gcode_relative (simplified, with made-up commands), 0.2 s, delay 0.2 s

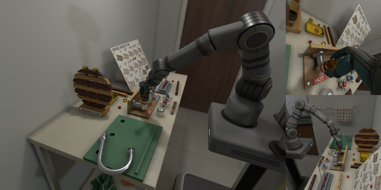R 505 33 96, -1 0 -100, 67 -75 -1, 35, tips 13 16 104, 20 63 106, 5 63 105. Base. Camera 303 693 493, 27 -83 -49, -94 -34 6

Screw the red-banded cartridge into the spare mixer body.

G91 G1 X-0.4 Y0.1 Z-0.4 A0.2 B0.1 C12.7 S35.3
